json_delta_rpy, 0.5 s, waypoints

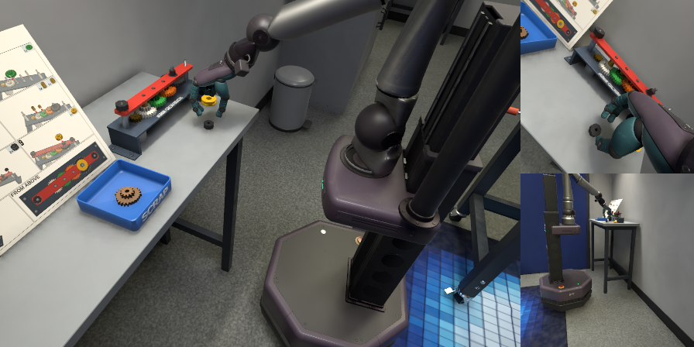R 488 47 873, 0 0 -100, 99 12 0, 33, tips 15 23 124, 24 70 125, 6 71 125, -10 40 67, -21 39 60. Base. Camera 230 742 1357, 11 -73 -68, -96 -25 10

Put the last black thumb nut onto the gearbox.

{"arm": {"position": {"x": 1.5, "y": 0.4, "z": -37.6}, "rotation": {"roll": -0.5, "pitch": 0.0, "yaw": 0.0}, "thumb": {"thumb_x": 0.2, "thumb_y": 0.2, "thumb_z": 0.0}, "index": {"index_x": 0.0, "index_y": -0.5, "index_z": -0.3}, "middle": {"middle_x": 0.0, "middle_y": 0.1, "middle_z": 0.0}, "ring": {"ring_x": -0.1, "ring_y": 0.1, "ring_z": 0.1}, "little": {"little_x": -0.2, "little_y": -0.1, "little_z": -0.5}}}
